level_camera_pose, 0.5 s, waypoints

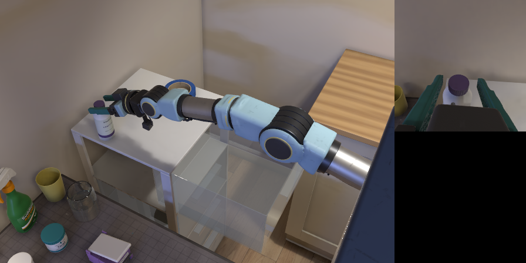R -316 785 929, -78 41 47, 52 1 85, 56. Camera 1796, -2 70 71, 100 3 0
R421696482422541547552501585056

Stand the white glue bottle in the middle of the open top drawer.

R421696482422541547552501585006
